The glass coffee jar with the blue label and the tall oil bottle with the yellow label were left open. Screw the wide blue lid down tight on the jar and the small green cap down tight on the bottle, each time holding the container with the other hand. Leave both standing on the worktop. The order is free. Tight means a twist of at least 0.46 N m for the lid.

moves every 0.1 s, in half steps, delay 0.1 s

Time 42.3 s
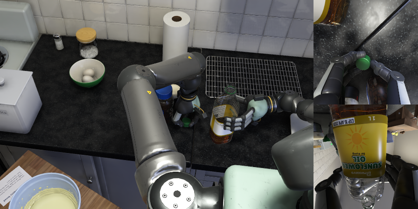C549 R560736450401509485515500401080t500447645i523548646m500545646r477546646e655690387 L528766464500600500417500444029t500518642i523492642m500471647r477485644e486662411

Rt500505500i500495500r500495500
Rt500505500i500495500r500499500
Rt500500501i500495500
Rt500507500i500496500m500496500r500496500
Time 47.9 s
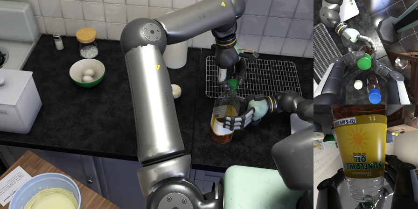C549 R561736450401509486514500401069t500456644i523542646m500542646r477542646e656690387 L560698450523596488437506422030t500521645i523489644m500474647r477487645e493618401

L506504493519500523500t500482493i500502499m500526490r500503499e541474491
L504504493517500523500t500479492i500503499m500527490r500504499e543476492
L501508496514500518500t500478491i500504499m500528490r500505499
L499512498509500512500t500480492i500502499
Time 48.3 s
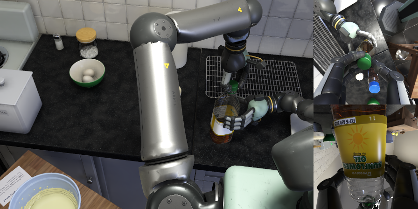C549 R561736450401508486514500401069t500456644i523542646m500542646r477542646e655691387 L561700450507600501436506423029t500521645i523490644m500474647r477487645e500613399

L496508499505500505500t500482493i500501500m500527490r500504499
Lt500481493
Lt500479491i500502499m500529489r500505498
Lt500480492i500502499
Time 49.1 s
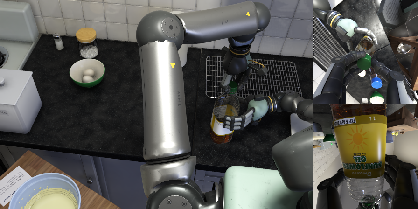C549 R561736450401509486514500401069t500456644i523542646m500542646r477542646e655691387 L561701450504600503421505439029t500520644i523492643m500474647r477488645e501612398

L500502502500606498500e515496499
L500502502499604498500e513510507
L500502502498606500500e516512510
L501502502500604500500i500502499e521510509
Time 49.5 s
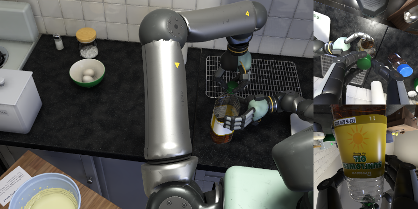C549 R561736450401508486514500401069t500456644i523542646m500542646r477542646e655691387 L561701451505600499401505513029t500520644i523494643m500473647r477488645e504611398

L504502501500606498500e522512509
L504502499499606498500
L504502499500606500500e532504505
L504502499500604500500e529510509
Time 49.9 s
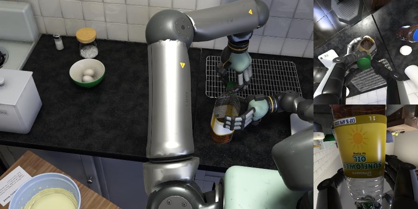C549 R561736450401508486514500401069t500456644i523542646m500542646r477542646e656691387 L561701452503600496439505579029t500520644i523494642m500473647r477488645e508612399

L505502497498606500500
L503502495498604500500e531502501
L505500495500604500500i500501500e524508503
R499498498 L503502495500606500500
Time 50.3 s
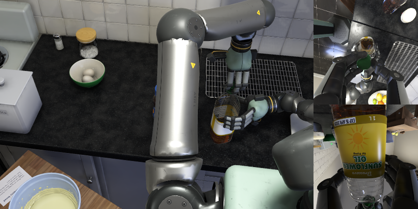C549 R561736450401508486514500401069t500456644i523542646m500542646r477542646e656691387 L562701452499600495514505599029t500520644i523494642m500473647r477488645e513612398

L504502493498604500500e521500499
L502500492498604500500e514506503
L502500492498604500500e510502500
L502500492498604500500e507498497
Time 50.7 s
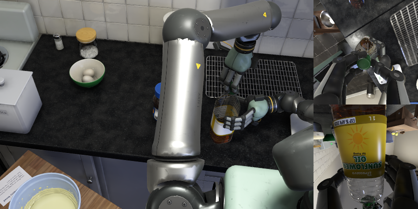C549 R561736450401508486514500401069t500456644i523542646m500542646r477542646e656691387 L562702451495600497580506560029t500520644i523494643m500473647r477488645e515611398

L500500492498604500500e500502500
L498500491500604500500e493504503
L498500491500602500500e492500500
L497500493498602500500e492500500
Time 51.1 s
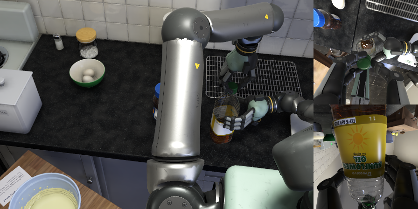C549 R561736450401508486514500401069t500456644i523542646m500542646r477542646e656690387 L563702450494600501599506485029t500520644i523494643m500473647r477488645e513610397

L497500493498602500500m500535485
L497500493500584500500
L497500493500564500500r500507497
L497500495500536500500
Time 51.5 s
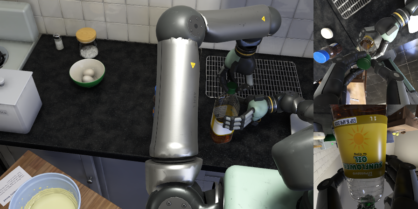C549 R561736450401509487513500401068t500457644i523542646m500543646r477542646e656690386 L562702450496600504568506427029t500520644i523492643m500473647r477490644e511607395

Li500504498r500504498
hold
hold
Rt500518498i500488499m500489499r500487499 Lt500485494i500502499m500519494r500502499
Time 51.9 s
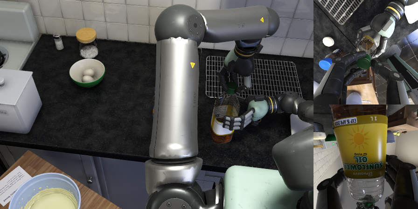C549 R561736450401509488512500401068t500457644i523542646m500543646r477542646e657690386 L562702450496600505562506422029t500520644i523492643m500473647r477490644e511607395

Rt500501500i500500501m500500501r500499500 Lt500501500i500500501m500501500r500501500
Rt500499500i500501500m500501500r500501500 Lm500499500r500499500
R501496496500494500500 Li500499500
Rt500501500i500500499m500500499r500500499 Lt500500499i500499500r500498500
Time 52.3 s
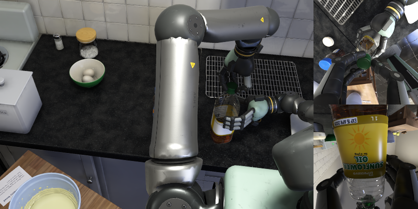C549 R561736450401509487513500401074t500453644i523545647m500545647r477545647e656690387 L562702450496600505561506421033t500522645i523491644m500471647r477490644e511607395

Rt500501500 Lt500501500i500498500m500499500r500498500
Rt500497500i500504500m500504500r500504500 Lt500504500i500494501m500496500r500493501
Rt500493500i500508500m500508500r500508500 Lt500509500i500482502m500492499r500482501
Rt500489501i500512500m500512500r500512500 Lt500513500i500476502m500489499r500476502
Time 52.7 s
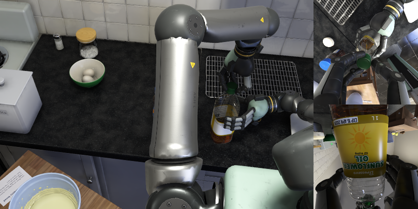C549 R561735450401509486514500401078t500451644i523547646m500547647r477547646e656690387 L562702450496600505560506421038t500524644i523489644m500468647r477487644e511607395

Rt500485500i500511500m500512500r500511500 Lt500513500i500470502m500488499r500471501
Rt500482500i500511500m500511500r500511500 Lt500513500i500467500m500488499r500469500
Rt500487500i500510500m500510500r500510500 L500498498t500512500i500481500m500489500r500482500
Rt500493500 Lt500510500i500494500m500493500r500494500
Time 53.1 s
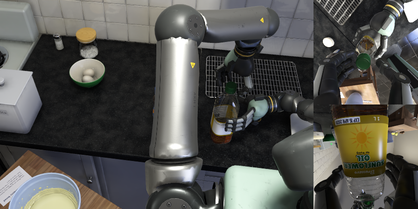C549 R561735450401508485515500401108t500435644i523560647m500561647r477560647e655690387 L562702450496600505560506420066t500537645i523456646m500454646r477456646e511607395

Rt500499500 Li500503501m500499500r500503501
Rr500502500 Lm500502500
Lm500503500
Lm500503500
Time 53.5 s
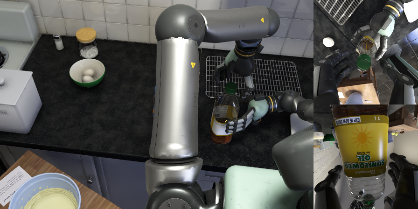C549 R561735450401509485515500401116t500432644i523565647m500566647r477566646e655690387 L562702450496600505560506420077t500545645i523455646m500451646r477455646e511607395

Lm500503500
R509498498 L499494498m500503500
R526494502 L499484498m500503500
R548490505 L500470498
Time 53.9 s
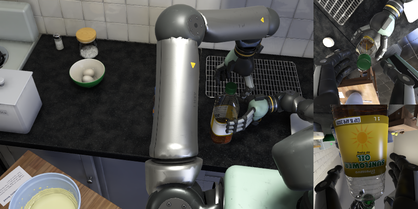C549 R562735450401509485515500401116t500432644i523565647m500566647r477566646e657690386 L562701450496600505560506420074t500545645i523456646m500454646r477456646e511606394

R568486508 L501460496
R578486510 L501456496
R580486510 L501454496
R578488510 L499456498
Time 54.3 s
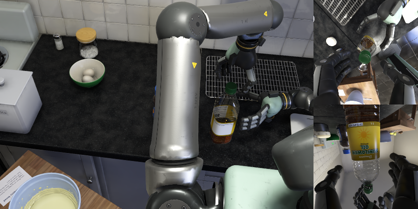C549 R577733453401509486515500401116t500432644i523565647m500566647r477566646e663689384 L562693450496600505560506420073t500546645i523456646m500455646r477456646e512602391

R578486510 L497454497
R568486508 L497458497
R554488504 L499466498
R534494502 L499480498
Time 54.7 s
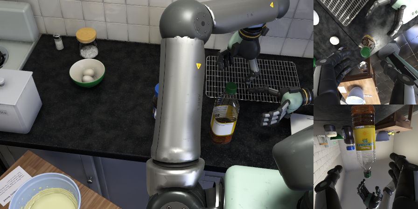C549 R594730455401509485515500401116t500432644i523565647m500566647r477566646e667688382 L562684450496600505560506420073t500546645i523456646m500455646r477456646e513599387

hold
R499498498 L497498497
hold
hold
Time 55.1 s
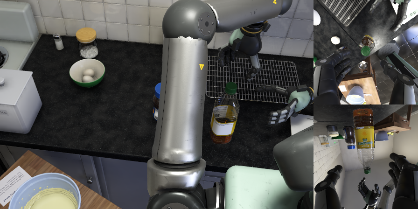C549 R597730456401508485515500401116t500432644i523565647m500566647r477566646e667688382 L562682450496600505560506420073t500546645i523456646m500455646r477456646e514598387

hold
hold
R497498497 L499498498
hold
hold
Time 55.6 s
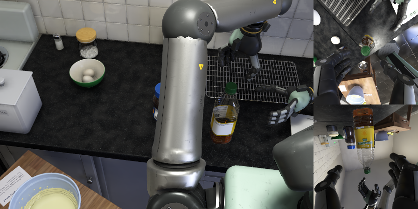C549 R597730456401508485515500401116t500432644i523565647m500566647r477566646e666688382 L562682450496600505560506420073t500546645i523456646m500455646r477456646e514598387

hold
hold
hold
hold
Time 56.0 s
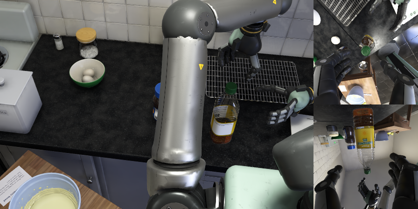C549 R596730456401508485515500401116t500432644i523565647m500566647r477566646e666688382 L562682450496600505560506420073t500546645i523456646m500455646r477456646e514598387

hold
hold
hold
hold
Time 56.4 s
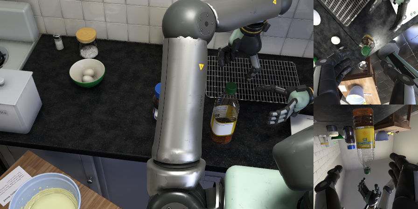C549 R596730456401508485515500401116t500432644i523565647m500566647r477566646e666688382 L562682450496600505560506420073t500546645i523456646m500455646r477456646e514598387

done
